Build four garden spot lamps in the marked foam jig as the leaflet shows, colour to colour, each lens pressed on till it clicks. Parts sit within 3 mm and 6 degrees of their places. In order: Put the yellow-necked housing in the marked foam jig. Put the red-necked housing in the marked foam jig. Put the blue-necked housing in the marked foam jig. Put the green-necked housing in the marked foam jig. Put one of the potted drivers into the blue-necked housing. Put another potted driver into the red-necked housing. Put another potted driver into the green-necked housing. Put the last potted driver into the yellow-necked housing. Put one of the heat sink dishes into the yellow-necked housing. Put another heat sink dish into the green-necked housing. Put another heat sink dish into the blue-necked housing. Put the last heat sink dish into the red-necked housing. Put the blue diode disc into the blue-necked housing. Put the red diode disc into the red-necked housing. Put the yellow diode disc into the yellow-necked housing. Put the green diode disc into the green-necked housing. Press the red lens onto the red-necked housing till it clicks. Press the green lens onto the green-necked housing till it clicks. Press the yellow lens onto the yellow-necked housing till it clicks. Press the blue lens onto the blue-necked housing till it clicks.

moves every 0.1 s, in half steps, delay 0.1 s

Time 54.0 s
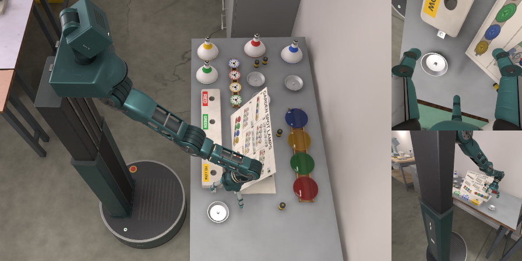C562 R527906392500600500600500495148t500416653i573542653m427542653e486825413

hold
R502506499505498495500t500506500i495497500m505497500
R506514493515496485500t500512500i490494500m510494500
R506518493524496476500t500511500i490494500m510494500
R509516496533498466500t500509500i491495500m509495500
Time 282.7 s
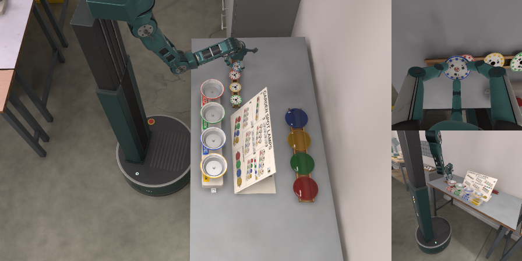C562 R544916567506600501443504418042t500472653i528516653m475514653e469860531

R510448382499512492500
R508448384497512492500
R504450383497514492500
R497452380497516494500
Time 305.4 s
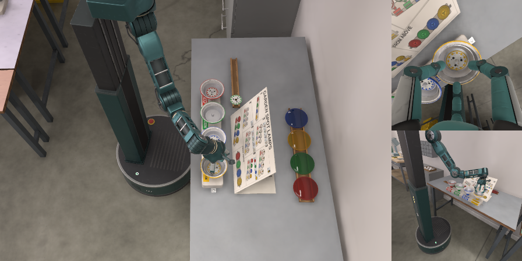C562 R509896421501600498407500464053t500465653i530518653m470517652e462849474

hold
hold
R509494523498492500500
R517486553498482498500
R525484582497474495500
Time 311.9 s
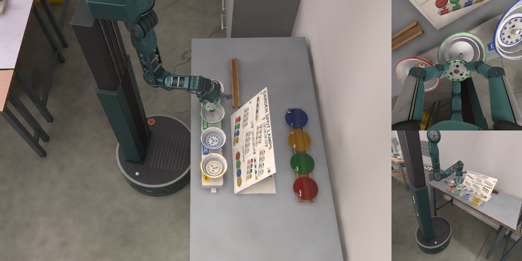C562 R505895494501600500416501446043t500474652i526515653m471517652e443866518

R493514493500510502500
R498506498
hold
hold
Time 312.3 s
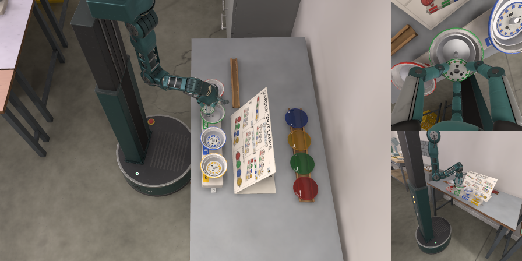C562 R504897492500600500412500452043t500474652i526515653m471517652e440866520

R517510492498500500500t500509497i486492495m513493496
R534520485496500499500t500507498i489493496m510494497
R530532486t500506498i490494497m509495498
R517540492t500505498i491495497m508496498
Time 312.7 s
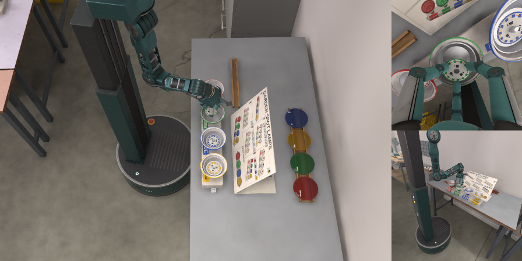C562 R508900490500600499412500452043t500474653i526515653m471517653e442866518

R506534497t500504498i492496497m507496498
R500520500m506496498
R496510499t500503499i493496498m506497498
R494504499i494496498
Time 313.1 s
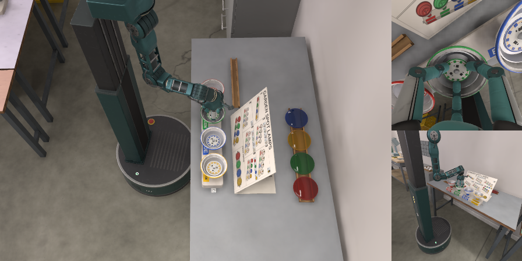C562 R510907490500600499412500452043t500474652i526515653m471517653e442866518

Rm505497498
R500502500
hold
hold
R500502500500500498500t500502499i495497498m504498499
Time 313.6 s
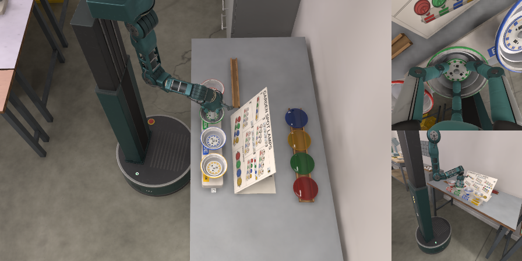C562 R509907489500600499412499452043t500474652i526515653m471517653e441866519

Rt500497500i499499499m502499499
R500498502t500493500i503502499m499501499
R502494502t500491500i504503499
R502484500t500494500i505503499m498501500
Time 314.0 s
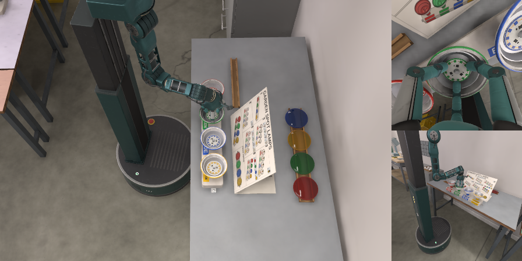C562 R509907490501600499412500452047t500469652i527516653m471517652e441866519

R500472500i503502500
R500464500i501501500
R500462500
R500468500
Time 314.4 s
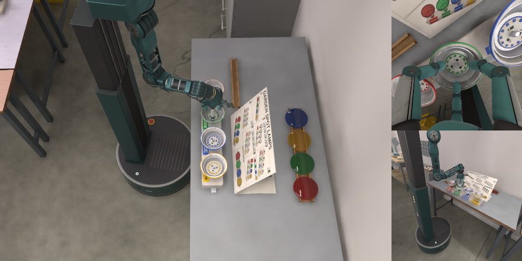C562 R509900490501600499412500452054t500465652i531518652m470517652e442866518

R500476500
R500486500
hold
hold
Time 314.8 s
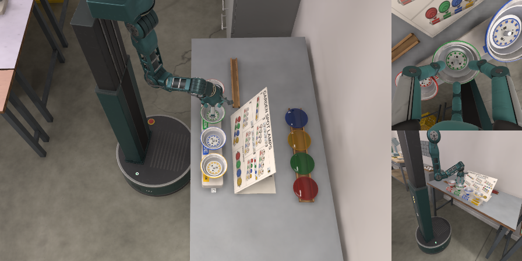C562 R509896490501600499412500452054t500465652i531518652m470517652e444866517

hold
R506492485492492501500t500494500i505503500m494503500
R511484467484484502500t500488500i510506500m490506500
R515482450475474503500t500484500i514508500m486508500
R519484436467468503500t500483500i515509500m484509500
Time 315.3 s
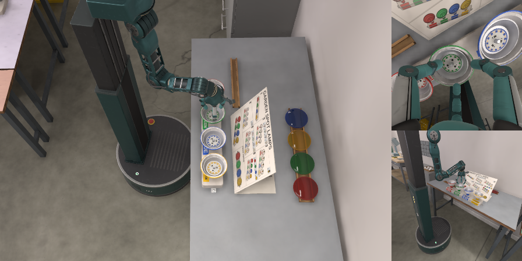C562 R510894485501600490417495445069t500457652i537521652m463521652e446866515

R522486428463464503500t500482500i516509500m484509500
R521490424463462503500t500482500i516509500m484509500
R519494424461462503500t500487500i512507500m488507500
R519496424462462501500
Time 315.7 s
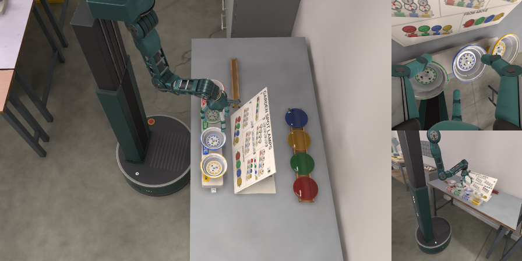C562 R515891468505593465435476428113t500434653i556532653m444532653e453864510

R520496428464464501500
R519496434465466501500
R513496447471474502500
R509498465482482501500
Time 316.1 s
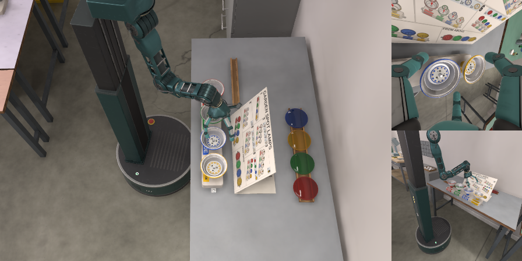C562 R519890452516581444455456422123t500430653i560535653m440535653e455864508

R504498482490490501500
hold
hold
hold
R500496500
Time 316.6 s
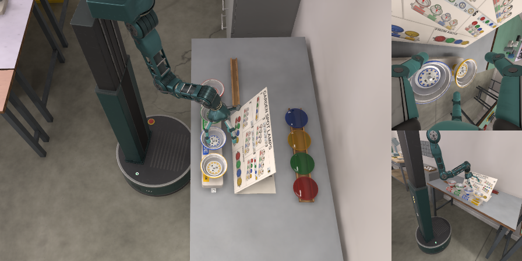C562 R520889449519577440460450423123t500430653i560535653m440535653e455864507

R500482500e500482500
R500466500e500464500
R502460500e500456500
R500466502e500462500
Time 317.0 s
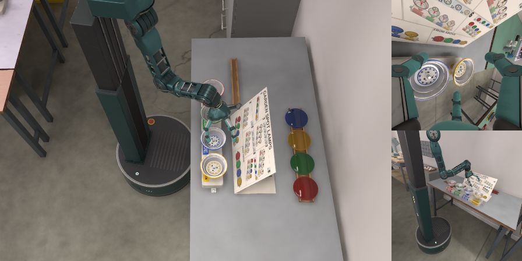C562 R520885449519577440460450423123t500430653i560535653m440535653e455860507

R500478502e500476500
R500492500
hold
hold
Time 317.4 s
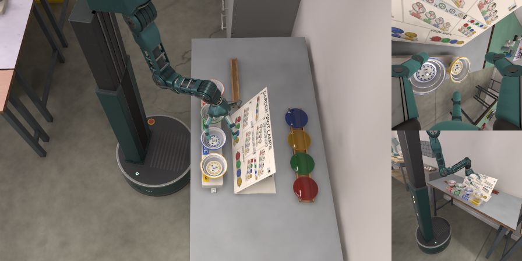C562 R520880449519578440460450423123t500430653i560535653m440535653e455854507

hold
hold
B499500495
B496500486
B492500474
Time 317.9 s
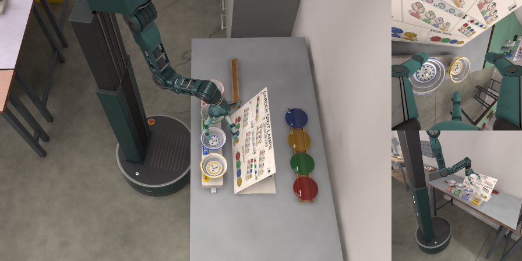C562 R520880448519577440460450423123t500430653i560535653m440535653e455854507

B489500464
R494498499 B486501454
B483501445
B481501438
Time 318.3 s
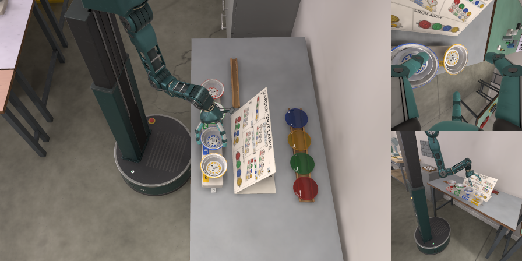C562 R507880439513577438452450428123t500430653i560535653m440535653e449854505

R498500500 B480501433
B478501428
B477502425
B476502422
